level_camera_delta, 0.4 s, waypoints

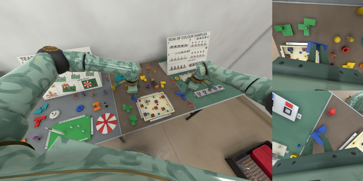R 362 527 384, 0 100 1, -51 1 -86, 28. L -24 496 337, -2 100 0, -12 0 99, 11. Base. Camera 583, 0 80 60, 100 0 0

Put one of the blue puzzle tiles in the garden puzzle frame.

R501500499 L551501467499583499489 B500500500
